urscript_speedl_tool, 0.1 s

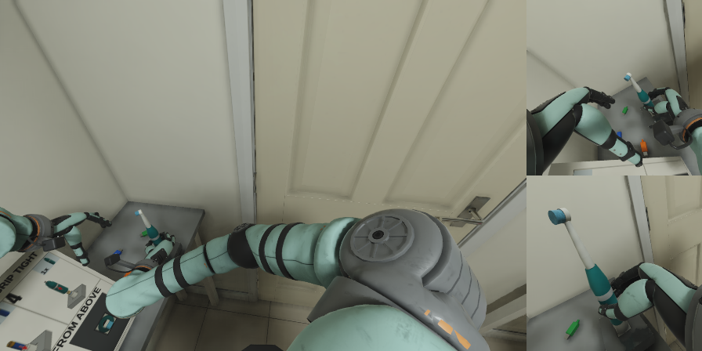R -320 573 378, -58 44 69, 77 0 64, 22, tips 13 21 105, 18 56 106, 3 56 106. L -388 443 287, 17 99 2, 12 0 -99, 81, tips 13 10 103, 20 -89 104, 5 -89 105. Base. Camera 677, 0 64 77, 100 -1 0

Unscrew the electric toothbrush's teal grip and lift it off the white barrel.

speedl(in_tool([0.002, 0.001, 0.004, 0.54, -0.01, -0.27]), a=5) # right
rq_move(237) # right
set_thumb([0.005, 0.051, -0.024]) # right
set_index([0.001, -0.034, -0.014]) # right
set_middle([0.000, -0.018, -0.004]) # right
speedl(in_tool([-0.004, 0.001, 0.000, 0.00, 0.00, 0.00]), a=5) # left
rq_move(0) # left
set_thumb([0.000, 0.000, 0.000]) # left
set_index([0.000, 0.000, 0.000]) # left
set_middle([0.000, 0.000, 0.000]) # left
set_base([0.000, 0.000, 0.00])
